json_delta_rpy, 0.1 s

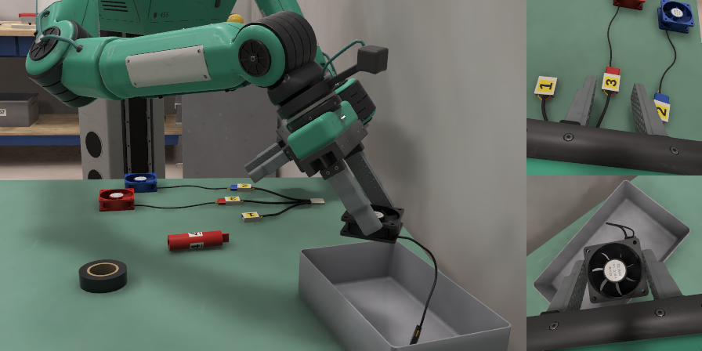R 838 -391 149, 55 20 -81, 34 -94 0, 59. L 449 -147 60, -52 -63 -57, -77 64 -1, 39. Base. Camera 1173 -978 394, -62 73 -30, 76 65 2

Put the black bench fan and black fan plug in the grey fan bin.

{"right": {"position": {"x": -0.8, "y": 12.8, "z": -12.1}, "grip": 0.45}}
